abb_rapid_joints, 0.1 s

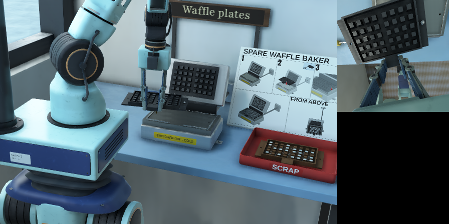R joints 52 31 45 125 -35 39 10, 402 -82 159, -2 1 -100, 13 -99 -2, 35. Torso joints 426. Base. Camera -936 -456 713, 90 22 -39, 25 -97 4
MoveAbsJ [51.6,30.7,45.4,125.2,-34.5,38.5,10.4], vmax, fine, tool0;
g_MoveTo 35.2;
Set_torso [426.0];
Set_base [0.0,0.0,0.0];

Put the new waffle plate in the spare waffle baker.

MoveAbsJ [52.6,33.7,41.2,119.5,-34.2,39.7,12.6], vmax, fine, tool0;
g_MoveTo 25.7;
Set_torso [427.0];
Set_base [0.0,0.1,0.0];
